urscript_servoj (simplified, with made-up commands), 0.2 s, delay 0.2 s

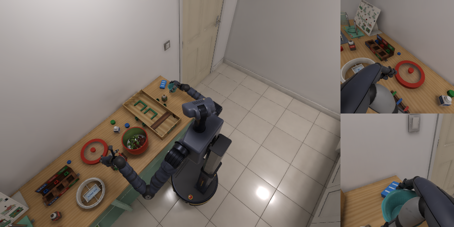R joints 10 36 1 100 19 -52 69, 623 -403 130, 58 36 -73, 65 -75 15, 86, tips 22 -6 125, 22 95 125, 0 95 129, -19 89 124, -43 72 111. L joints 8 44 31 123 44 -94 77, 488 451 293, 55 -45 -70, -52 -84 14, 96, tips 15 12 123, 21 -106 124, 4 -106 125, -13 -107 122, -28 -104 102. Torso joints 800. Base. Camera -187 502 1501, 38 -40 -84, -78 -63 -5
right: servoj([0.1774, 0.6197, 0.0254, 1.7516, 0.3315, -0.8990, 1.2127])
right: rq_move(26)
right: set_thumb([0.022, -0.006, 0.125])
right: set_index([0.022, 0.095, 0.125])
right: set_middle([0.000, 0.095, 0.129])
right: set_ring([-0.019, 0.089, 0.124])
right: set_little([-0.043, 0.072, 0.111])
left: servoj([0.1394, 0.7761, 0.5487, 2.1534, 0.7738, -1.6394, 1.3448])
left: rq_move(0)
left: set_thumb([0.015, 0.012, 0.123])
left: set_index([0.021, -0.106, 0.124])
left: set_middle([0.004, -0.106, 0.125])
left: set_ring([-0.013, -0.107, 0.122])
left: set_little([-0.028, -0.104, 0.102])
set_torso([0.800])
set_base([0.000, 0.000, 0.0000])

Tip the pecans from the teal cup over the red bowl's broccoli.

right: servoj([0.1271, 0.5384, 0.0112, 1.5959, 0.2550, -0.7020, 1.1925])
right: rq_move(66)
right: set_thumb([0.014, 0.029, 0.127])
right: set_index([0.021, 0.085, 0.126])
right: set_middle([0.002, 0.083, 0.129])
right: set_ring([-0.016, 0.075, 0.123])
right: set_little([-0.035, 0.063, 0.111])
left: servoj([0.1384, 0.7758, 0.5498, 2.1545, 0.7739, -1.6397, 1.3448])
